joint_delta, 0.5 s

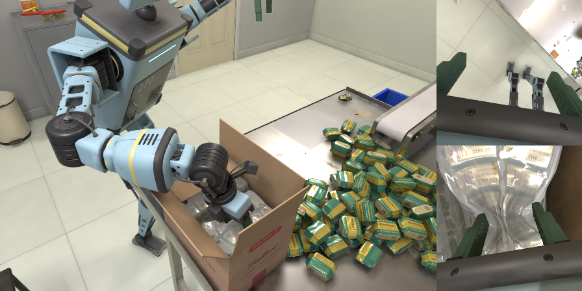R joints 117 57 -90 71 96 -72 121, 636 -434 154, 28 17 -95, 92 -33 21, 60. L joints 153 49 -83 100 -66 113 -124, 443 267 445, 15 0 -99, 0 -100 0, 110. Torso joints 399. Camera 776 -860 751, -33 71 -62, 91 42 0

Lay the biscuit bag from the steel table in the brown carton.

R500501500502499500502527 L500501500501500500500500
